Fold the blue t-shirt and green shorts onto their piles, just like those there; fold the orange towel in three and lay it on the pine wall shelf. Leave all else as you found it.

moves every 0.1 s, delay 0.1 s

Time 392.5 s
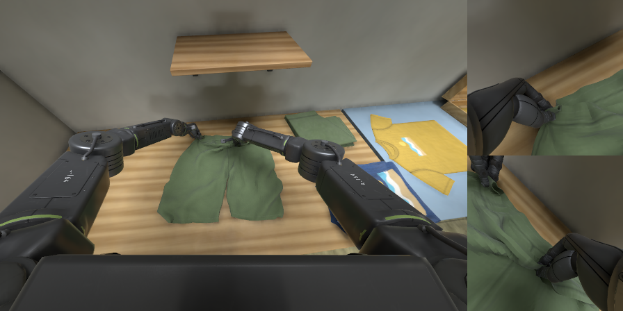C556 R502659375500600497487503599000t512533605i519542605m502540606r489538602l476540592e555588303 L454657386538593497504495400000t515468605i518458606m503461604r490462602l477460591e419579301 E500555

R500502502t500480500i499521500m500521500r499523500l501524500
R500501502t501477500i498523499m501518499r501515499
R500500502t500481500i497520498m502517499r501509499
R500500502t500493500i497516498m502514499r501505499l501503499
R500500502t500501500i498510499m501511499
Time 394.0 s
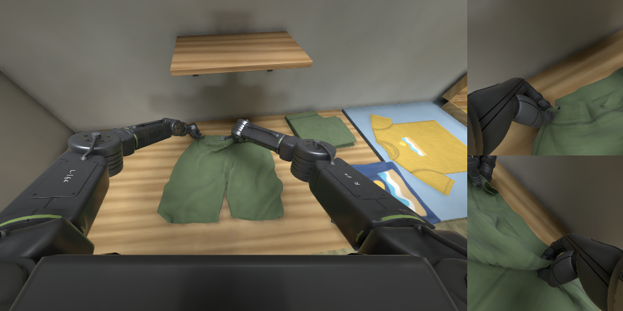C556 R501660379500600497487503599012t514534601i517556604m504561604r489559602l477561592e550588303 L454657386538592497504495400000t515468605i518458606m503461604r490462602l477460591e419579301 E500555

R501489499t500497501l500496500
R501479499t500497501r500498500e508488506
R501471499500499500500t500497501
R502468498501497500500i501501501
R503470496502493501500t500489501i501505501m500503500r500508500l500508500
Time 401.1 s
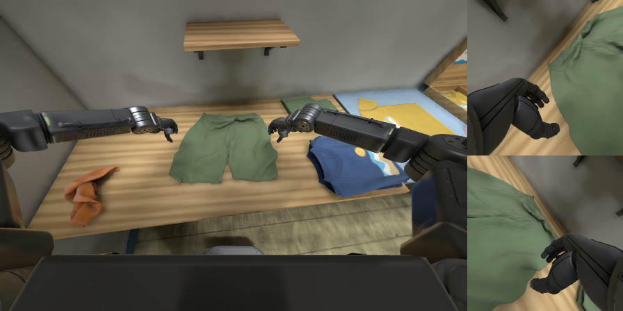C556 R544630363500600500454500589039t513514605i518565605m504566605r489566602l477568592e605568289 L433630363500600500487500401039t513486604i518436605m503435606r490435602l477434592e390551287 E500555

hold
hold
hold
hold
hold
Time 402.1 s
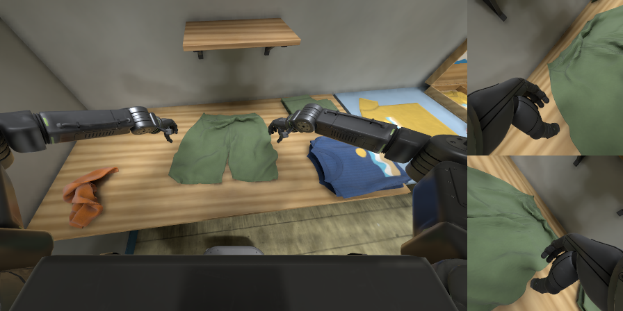C556 R544630362499600500453499588039t513514605i518565605m504566605r489566602l477568592e606568288 L433630362500600500486500401039t513486604i518436605m503435606r490435602l477434592e389551285 E500555

R510509474503488503500 L492509468504513498500
R512510471503487503500 L491510463504515498500e479511469
R513511470504486503500 L490511461504517498500
R514512468504485503500 L489512459504518498500
R514513467504485504500 L489513458504518497500e482507464
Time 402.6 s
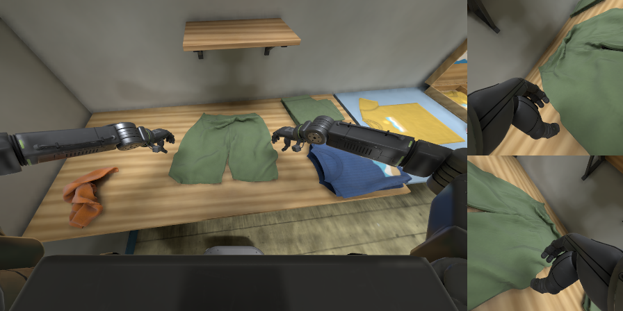C556 R549634352496600504440494579039t513514605i518565605m504566605r489566602l477568592e613569279 L430634350503600505468506405039t513486604i518436605m503435606r490435602l477434592e381555274 E500555

R514513467503485504500 L488513458504518497500e484507464
R514512467503485504500 L489512460505517498500e487507467
R513511469503486503500 L489511461504517498500e490500473
R512511471503487503500 L490511464504516498500e492498478
R511510475503488502500 L492510468504514498500e494499479
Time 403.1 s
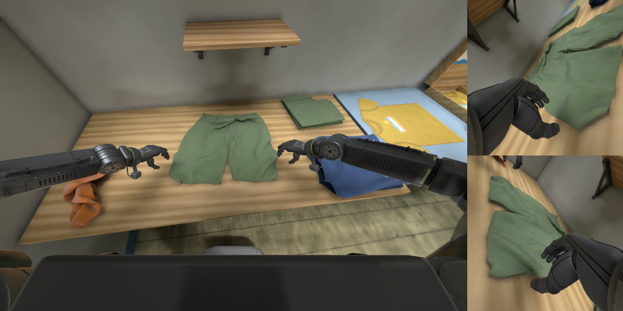C556 R554640339489599508424487564039t513514605i518565605m504566605r489566602l477568592e620568269 L425640333508599510445513417039t513486604i518436605m503435606r490435602l477434592e374557259 E500555

R510508479503490502500 L493508474504512499500
R506504486502493501500 L495505482
R503502492501496501500
hold
hold
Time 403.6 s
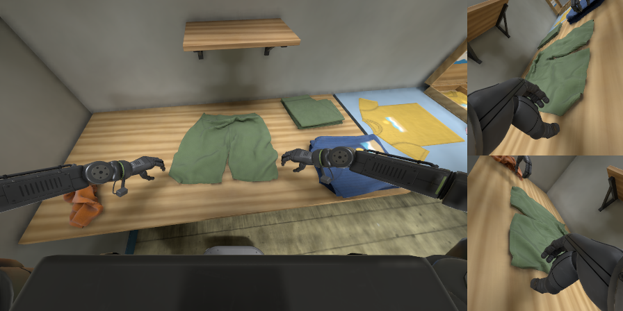C556 R557643331486598510417483553039t513514605i518565605m504566605r489566602l477568592e622569263 L422643324511598513434517427039t513486604i518436605m503435606r490435602l477434592e372558251 E500555

hold
hold
R498499508500498499500t500497500i500502500m500502500r500502500l500502500
R496499517499497498500
R493500527499495498500t500498500r500502500
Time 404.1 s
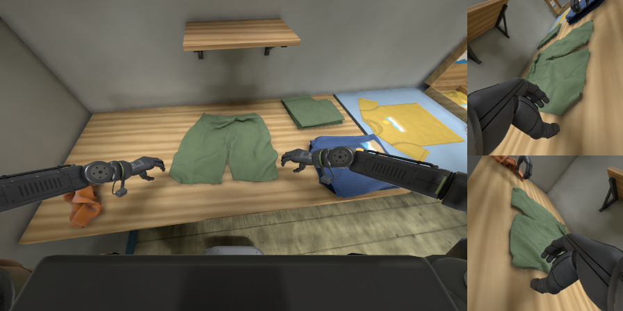C556 R557643332485598509417483552040t513513605i518566605m504566605r489566602l477569592e622569263 L422643323511598513434517427039t513486604i518436605m503435606r490435602l477434592e372558251 E500555

R492500531499494497500
R492500533499493497500
R491499534499493497500e479505532
R491499534499493497500e476506533
R491500534500492496500
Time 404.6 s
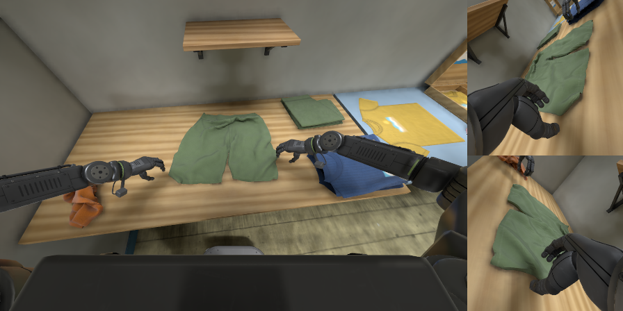C556 R554643344488599506412487545044t513511605i518567605m504568605r489568602l477570592e615573274 L422643323511599513434517427039t513486604i518436605m503435606r490435602l477434592e372558251 E500555

R492500534500492496500
R492501532499491496500
R492501530499491496500
R492501526499491496500
R494502522499491496500
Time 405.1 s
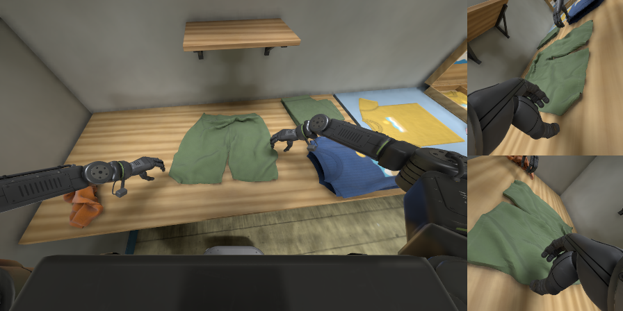C556 R551644358493600503406492534044t513511605i518567605m504568605r489568602l477570592e603576287 L422643323511599513434517427039t513486604i518436605m503435606r490435602l477434592e372558251 E500555

R495502518499491496500
R497503512499491496500
R497503508499492496500
R499506504499494497500
R500509501
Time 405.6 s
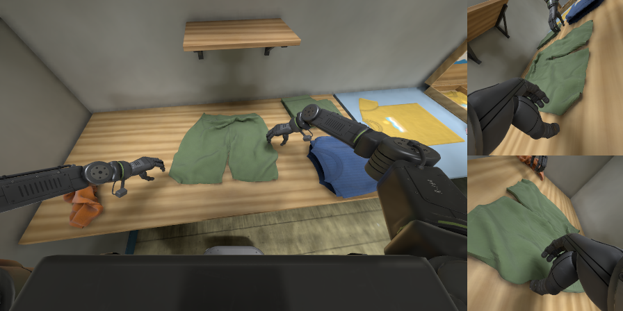C556 R549645366498600500402498521044t513511605i518567605m504568605r489568602l477570592e592578296 L422643323511598513434517427039t513486604i518436605m503435606r490435602l477434592e372558251 E500555

R500515499500498499500
R500520499
R500525499
R501526499 L501499499
R501526498
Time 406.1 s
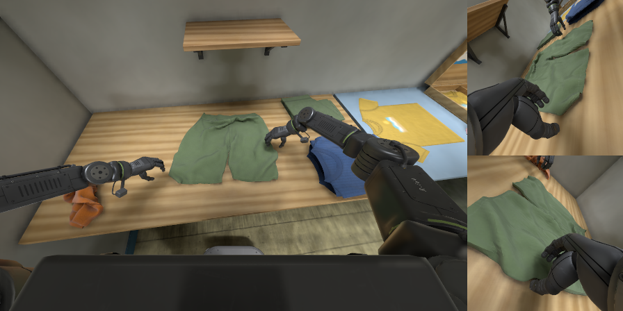C556 R549652366500600500402500518044t513511605i518567605m504568605r489568602l477570592e586581298 L422643323511598513434517427039t513486604i518436605m503435606r490435602l477434592e372558251 E500555

R500522499
R500515498
hold
hold
hold
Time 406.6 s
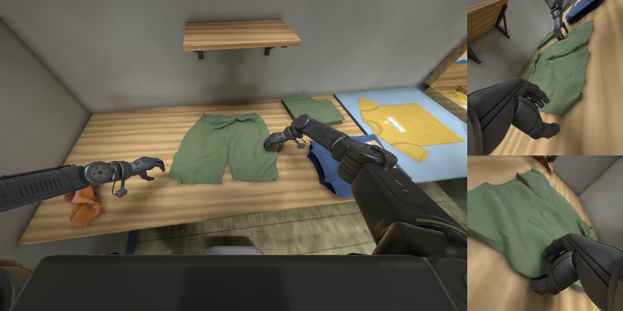C556 R549660366500600500402500518044t513511605i518567605m504567605r489568602l477570592e581586298 L422643323511598513434517427039t513486604i518436605m503435606r490435602l477434592e372558251 E500555

Rt500503500i500497500m500498500r500497500l500499500
Rt500506500i500495500m500495500r500495500l500497500
hold
Rt500505500i500495500m500495500r500495500l500497500
Rt500504500i500495500m500495500r500495500l500497500
Rt500504500i500495500r500495500
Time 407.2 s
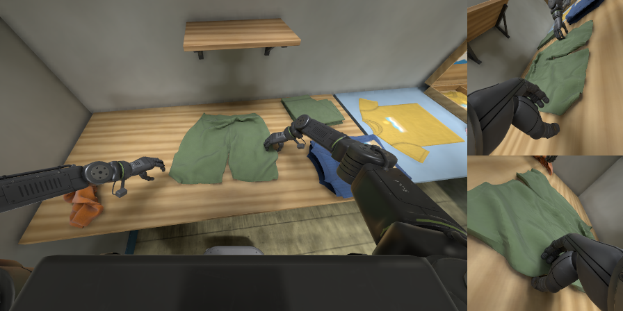C556 R549660366500600500402500518034t513517605i518563605m504563605r489563602l477567592e581586298 L422643323511598513434517427039t513486604i518436605m503435606r490435602l477434592e372558251 E500555

Rt500505500i500494500m500495500r500495500l500497500
Rt500505500i500494500m500495500r500495500l500497500
Rt500505500i500494500r500495500
R502501499t500505500i500494500m500495500r500495500l500497500
Rt500505500i500493500m500495500r500495500l500497500
